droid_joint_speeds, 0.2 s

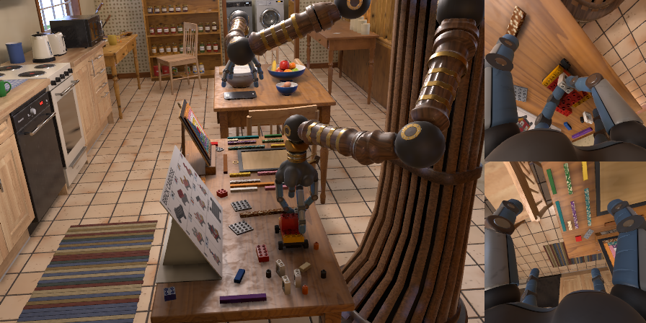R joints 29 66 79 95 -67 -102 -129, 259 -852 1074, 0 0 -100, 98 18 0, 195, tips 0 -110 179, 109 0 179, 0 109 179, -109 0 179. L joints 40 56 -113 113 50 -85 60, 478 44 851, 0 0 -100, -93 37 0, 10, tips 0 15 178, 116 0 177, 0 -14 179, -115 0 177. Torso joints 482. Base. Camera 1150 1199 1598, -36 -85 -39, -91 41 -4

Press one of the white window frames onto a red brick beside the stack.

[0.00, 0.00, 0.00, 0.00, 0.00, 0.00, 0.00, 0.00, 0.000, 0.000, 0.000, 0.000, 0.000, 0.000, 0.000, 0.000, 0.000, 0.000, 0.000, 0.000, 0.01, -0.01, -0.01, -0.01, -0.01, 0.02, -0.01, 1.00, 0.000, 0.000, 0.000, 0.000, 0.000, 0.000, 0.000, 0.000, 0.000, 0.000, 0.000, 0.000, 0.000, 0.000, 0.000, 0.00]
